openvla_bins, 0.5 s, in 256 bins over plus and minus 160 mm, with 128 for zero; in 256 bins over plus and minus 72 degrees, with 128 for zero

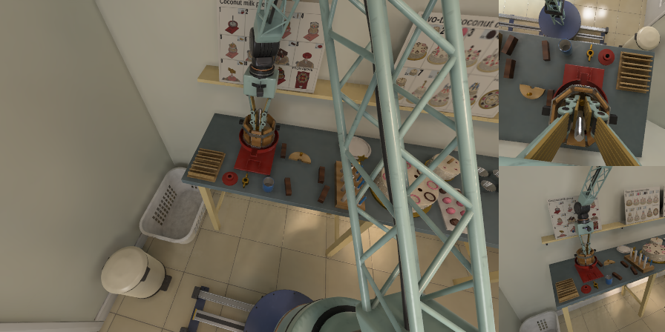R 39 -181 940, -2 66 75, -97 -19 14, 12. Base. Camera 844, 0 -59 -81

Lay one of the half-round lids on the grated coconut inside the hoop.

128 130 130 128 128 128 40 128 128 128
